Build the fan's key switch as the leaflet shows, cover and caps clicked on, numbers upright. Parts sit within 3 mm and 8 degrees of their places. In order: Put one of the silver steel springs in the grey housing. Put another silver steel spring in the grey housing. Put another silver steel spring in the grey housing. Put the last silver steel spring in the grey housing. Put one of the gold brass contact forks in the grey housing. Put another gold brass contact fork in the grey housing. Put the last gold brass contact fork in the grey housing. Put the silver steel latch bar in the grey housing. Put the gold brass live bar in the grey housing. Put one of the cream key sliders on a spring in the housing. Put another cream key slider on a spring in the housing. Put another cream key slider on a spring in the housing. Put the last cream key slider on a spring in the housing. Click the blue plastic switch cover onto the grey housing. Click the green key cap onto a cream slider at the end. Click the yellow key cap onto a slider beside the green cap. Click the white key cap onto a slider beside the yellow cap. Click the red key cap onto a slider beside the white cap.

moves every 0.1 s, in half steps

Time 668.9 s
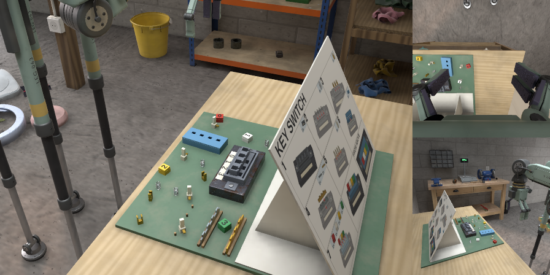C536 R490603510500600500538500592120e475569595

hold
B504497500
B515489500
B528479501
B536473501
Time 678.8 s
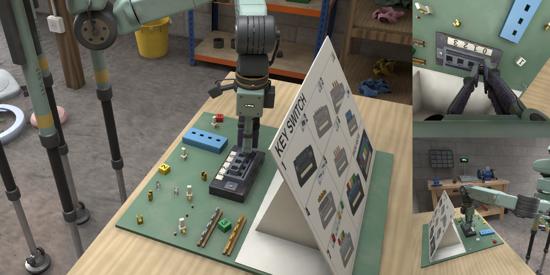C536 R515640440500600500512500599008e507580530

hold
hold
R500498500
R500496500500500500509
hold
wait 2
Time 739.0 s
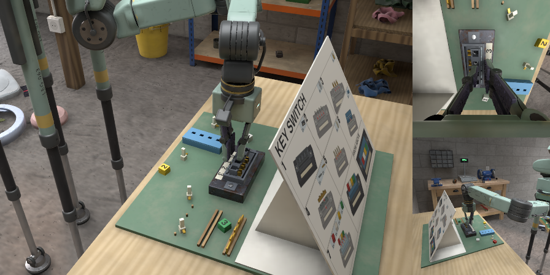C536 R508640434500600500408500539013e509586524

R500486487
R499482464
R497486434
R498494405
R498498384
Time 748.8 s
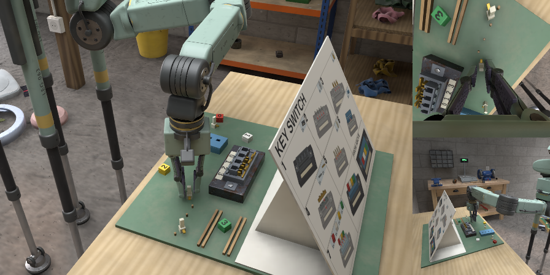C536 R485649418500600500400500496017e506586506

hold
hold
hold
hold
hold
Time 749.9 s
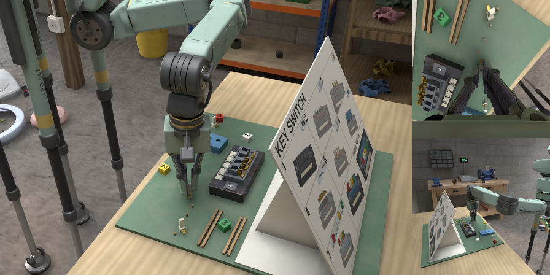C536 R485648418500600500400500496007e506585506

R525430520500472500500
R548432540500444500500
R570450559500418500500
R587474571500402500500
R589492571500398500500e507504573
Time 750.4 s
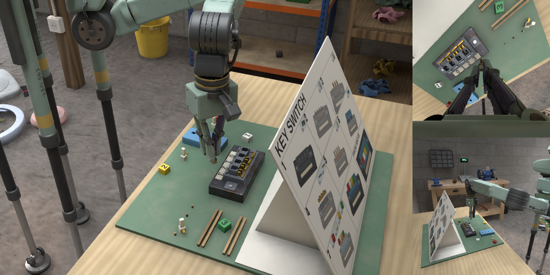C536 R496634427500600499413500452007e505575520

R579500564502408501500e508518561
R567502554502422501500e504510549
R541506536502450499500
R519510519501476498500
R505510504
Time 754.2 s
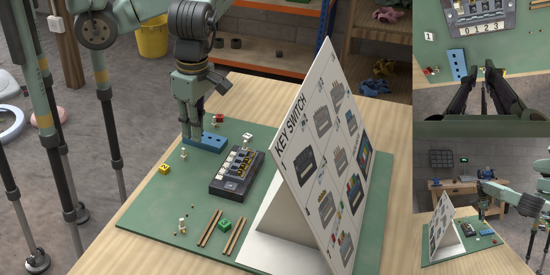C536 R485637446501600500447500415016e507580534

R471546506
R491524501499502502500
R500510500
hold
hold
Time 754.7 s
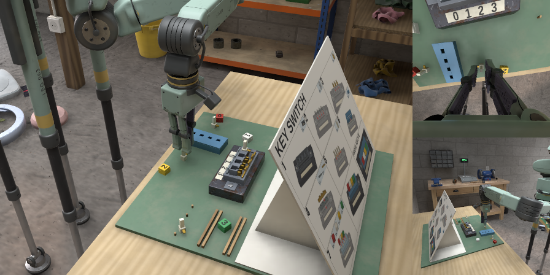C536 R482643447500600500445500416016e508583534

hold
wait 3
R500510500
R500520500
R500526500
R500524500
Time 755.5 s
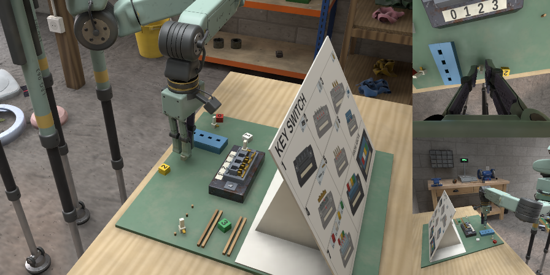C536 R482646447500600500445500416016e508584533

R500518500
R498512499
hold
R500502500
hold
R502500501500500500484
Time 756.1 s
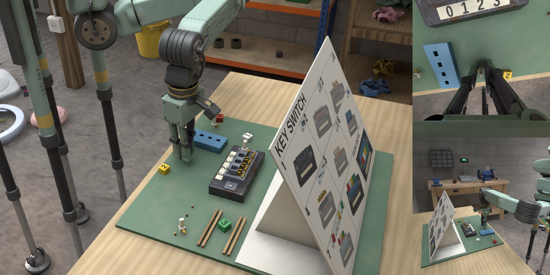C536 R482649447500600500445500416016e509585533

hold
hold
hold
hold
hold
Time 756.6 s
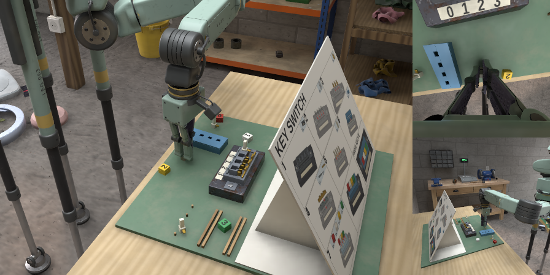C536 R482649447500600500445500416005e509585533

hold
hold
hold
hold
R500490500
R501478498
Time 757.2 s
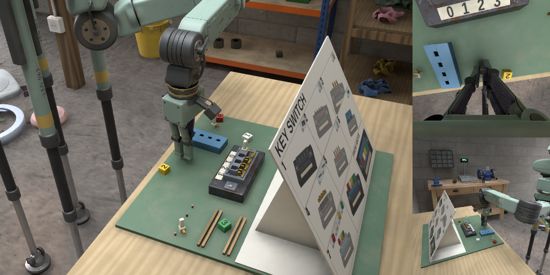C536 R482649447500600500445500416005e509585533

R507452496500510500500
R517432493500524500500
R536434484501548498500
R554448475501572498500
R568472469500592500500
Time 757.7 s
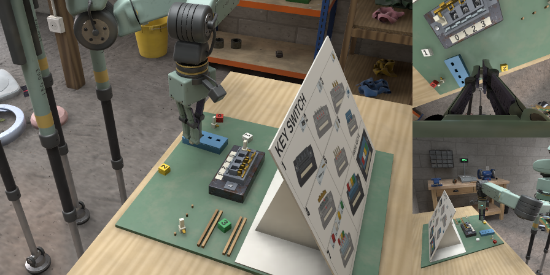C536 R488635444500600500422500437005e508582532

R575488467500600500500
R577500467500604500500
R575502467501602498500
R563502471499588498500e502508473
R551502478499570498500e498490480
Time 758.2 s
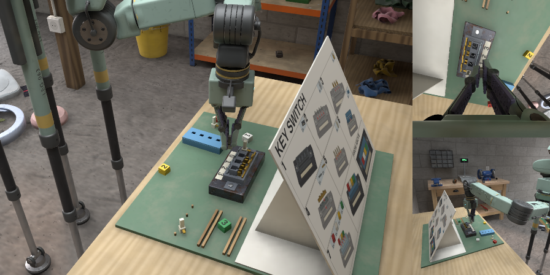C536 R507634436499600500402499518005e510588524

R533506487499546498500e499492491
R516510495499522498500e500498494
R503510497500508500500
R501504498500502500500
hold
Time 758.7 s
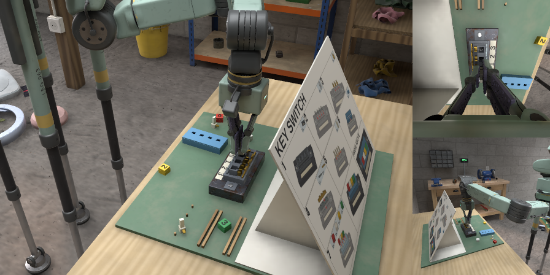C536 R511635434500600500408500539005e509588523

hold
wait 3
R499506502
R499510502
R500510500
R501506498
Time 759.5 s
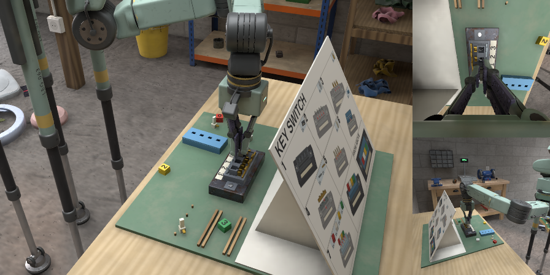C536 R511637434500600500408500539005e510588523

R501506498
R500508500
R500510500
R500508500
R500504500
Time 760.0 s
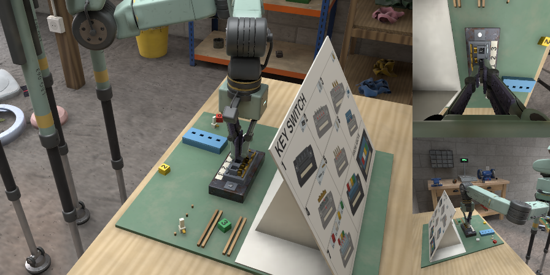C536 R511638434500600500408500539005e510589523

hold
hold
R500500500500500500510
R500500500500500500509
hold
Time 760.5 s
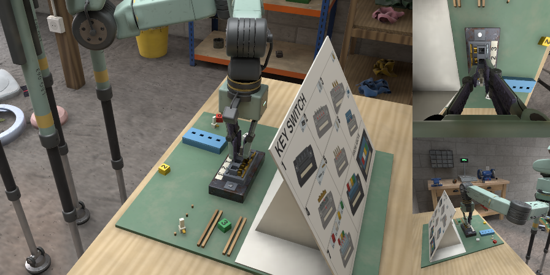C536 R511639434500600500408500539015e510589523

hold
R500494500
R500480500
R499468502
R498462506
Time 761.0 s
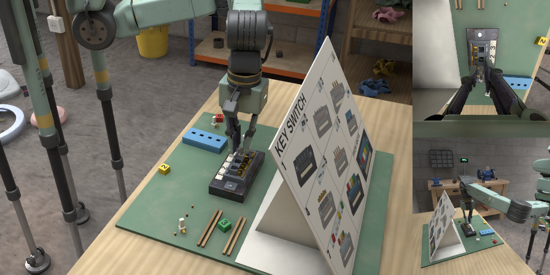C536 R511635434500600500408500539015e509588523

R492470525500504500500
R481484555500508500500
R472496590500514500500
R464500619500518500500
R458504636500520500500e475496637
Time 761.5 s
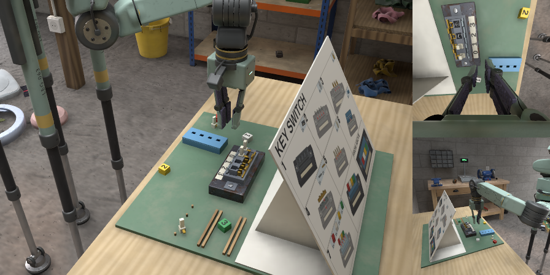C536 R506631450501600499411501547015e508586540

R455512641501520502500e460490643
R460528622501518502500
R468554597501514502500
R479560561501510502500
R490546526
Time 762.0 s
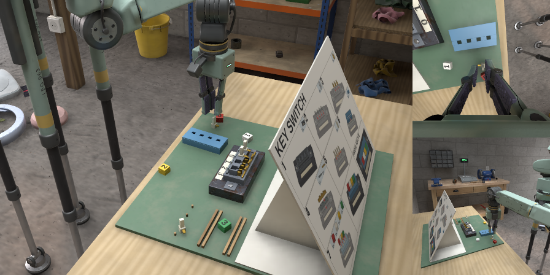C536 R497640478500600499419501558015e500590568

R498524508
R499510502
hold
hold
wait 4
R500510500500498500500
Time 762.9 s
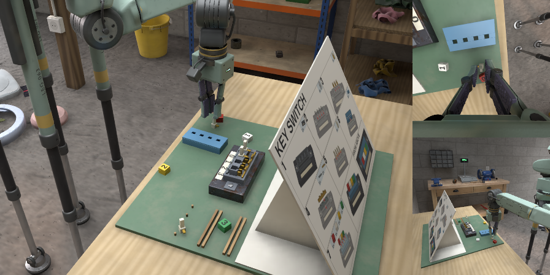C536 R497643479500600500419500559015e500592569

R500520500500496500500
R500526500
R500524500
R500518500
R500510500
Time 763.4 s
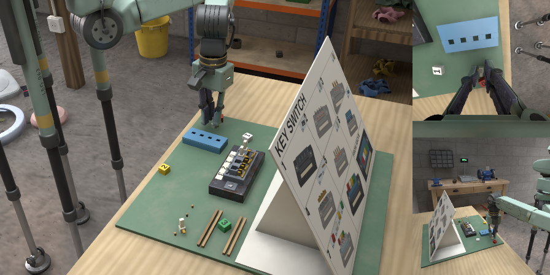C536 R497649479500600500418500557015e500594569

R500506500
hold
hold
R500500500500500500485
hold
hold
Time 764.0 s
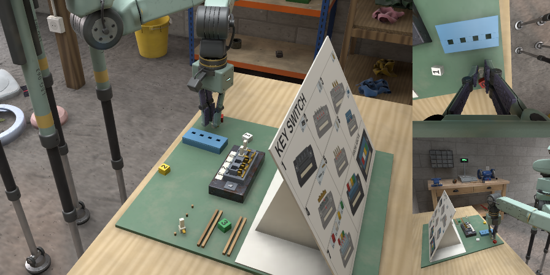C536 R497649479500600500418500557010e500595569

hold
hold
hold
hold
hold
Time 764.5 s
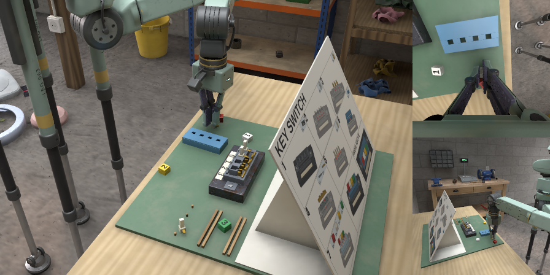C536 R497649479500600500418500557005e500595569

hold
hold
R500492500
R501480498
R503452490
R506428479500498500500
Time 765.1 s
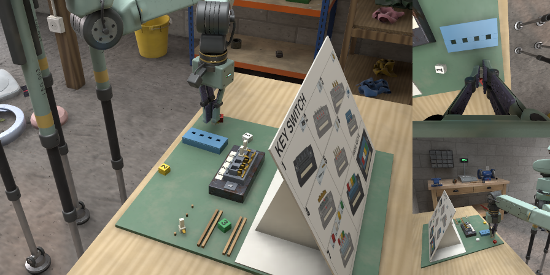C536 R497645478500600499418500557005e500592568

R513416450500494500500
R521416419500490500500
R527442393500486500500
R529468379501484498500
R530490375501484498500
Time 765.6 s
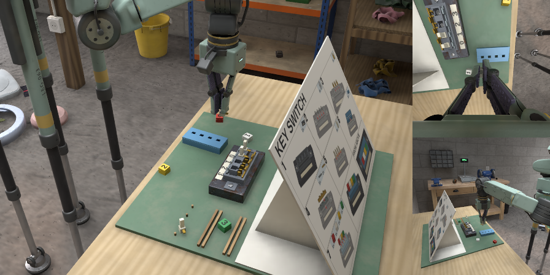C536 R502628457499600500413499549005e505581546

R531498371499484498500
R530504382498486499500
R526508401498488499500
R518522434499492498500
R509538465499496498500
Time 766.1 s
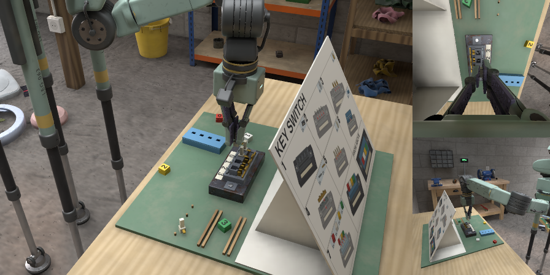C536 R508628431499600500408499540005e507580520

R504540487
R503528497
R500514500
R500506500
hold
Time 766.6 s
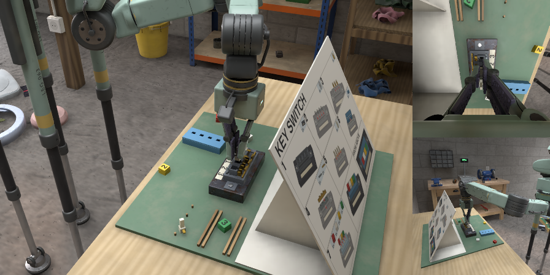C536 R509635429500600500408500539005e508583519

hold
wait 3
R499506502
R499512502
R500510500
R501506498
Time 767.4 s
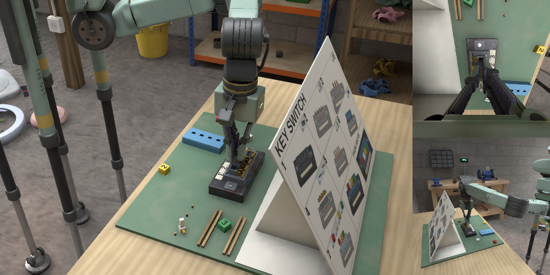C536 R509637429500600500408500539005e508583519

R501504498
R500508500
R500508500
R500510500
hold
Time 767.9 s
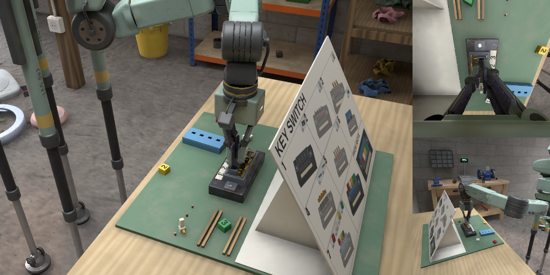C536 R509638429500600500408500539005e508584519

hold
hold
R500500500500500500510
R500500500500500500509
hold
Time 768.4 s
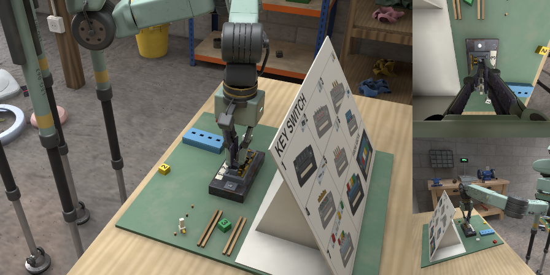C536 R509639429500600500408500539012e508584519

hold
hold
hold
R500494500
R500482500
R499466498
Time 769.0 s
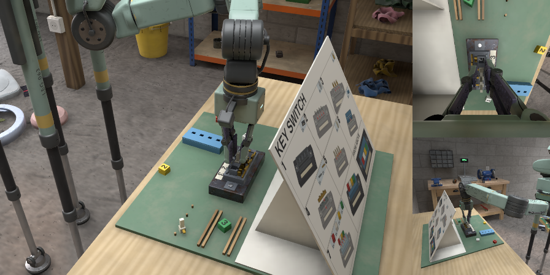C536 R509636429500600500408500539015e508584519

R494450492500504500500
R479452475500516500500
R458470447500534500500
R436492422500550500500
R423500403500562500500
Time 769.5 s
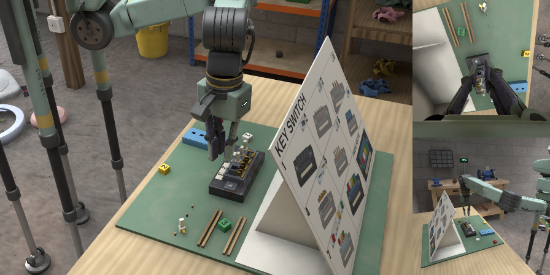C536 R499629416500600500422500562015e506580508

R415510394500568500500
R415526394498568499500
R427548411498558499500
R447564434498542499500
R472562462498524499500
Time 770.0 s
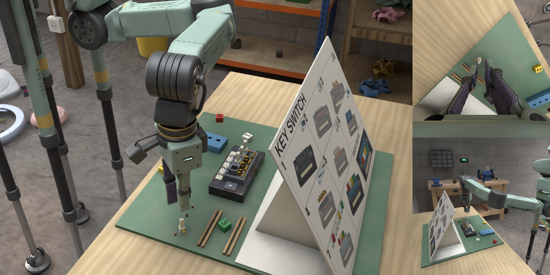C536 R482637395500600501458499591015e498586484

R488546484
R497526497
R500508500500500500500
hold
hold
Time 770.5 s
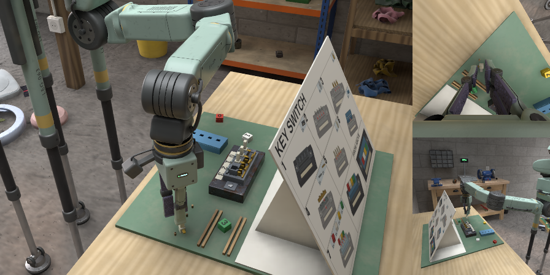C536 R481643393500600500463500593015e498590482

hold
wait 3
R500510500
R500520500500498500500
R502526501
R502526501
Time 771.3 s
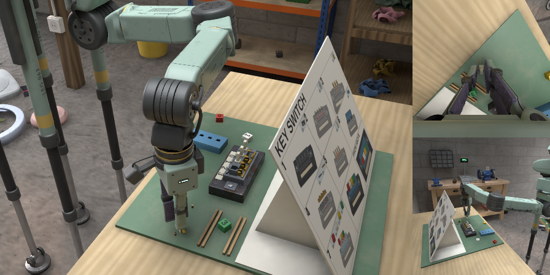C536 R481647393500600500462500592015e498591482

R500518500
R500512500
hold
hold
hold
R500500500500500500485
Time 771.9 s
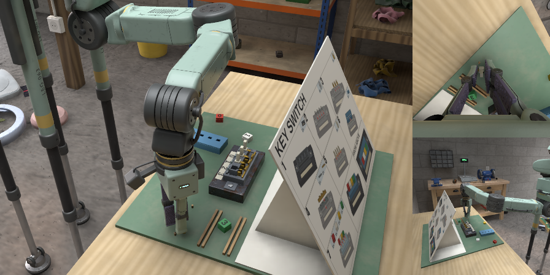C536 R481649393500600500462500592015e498592482

hold
hold
hold
hold
hold
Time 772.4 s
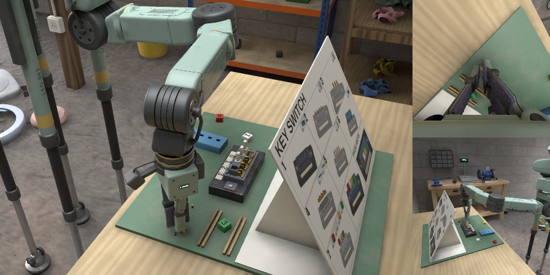C536 R481649393500600500462500592005e498592482

hold
hold
hold
hold
R500490500
R501476502
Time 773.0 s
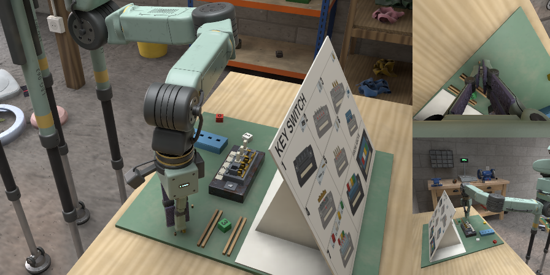C536 R481648393500600500462500592005e498592482

R509450511500492500500
R521432525500480500500
R545432551500462500500
R564450576500444500500
R582474594500432500500
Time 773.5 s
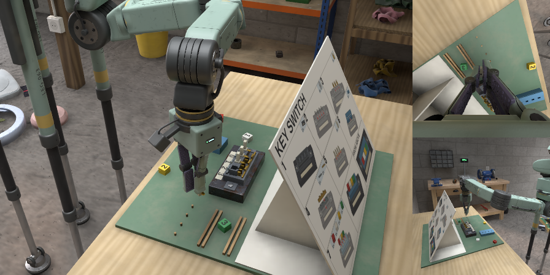C536 R491634405500600499435501576005e502584492

R585490597501428502500
R577500589502434501500
R563502574502446501500
R538506545500468500500
R519510520500484500500
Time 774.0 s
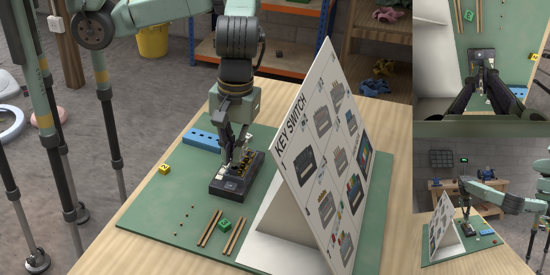C536 R506634423500600499409500541005e507582513

R505510506
hold
hold
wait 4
R500506500
R502512501
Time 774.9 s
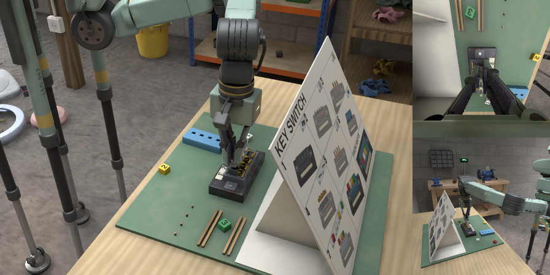C536 R507635424500600499408500539005e507583514

R500510500
R499504498
R498504499
R500508500
R500510500
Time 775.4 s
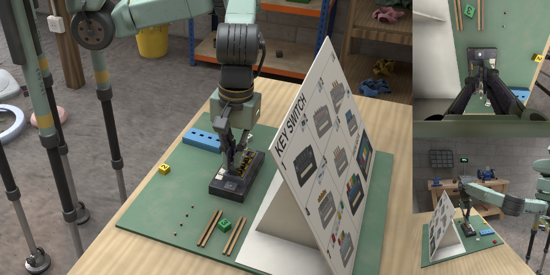C536 R507637424500600500408500539005e508583514

R500508500
R500504500
hold
hold
R500500500500500500510
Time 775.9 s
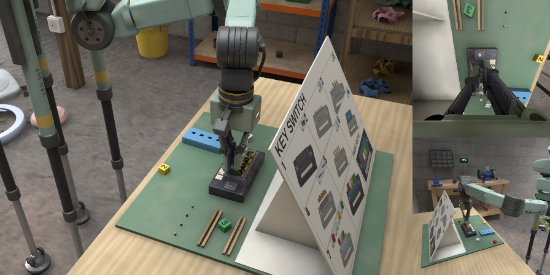C536 R507639424500600499408500539005e508584514

R500500500500500500509
hold
hold
R500494500
R500484500
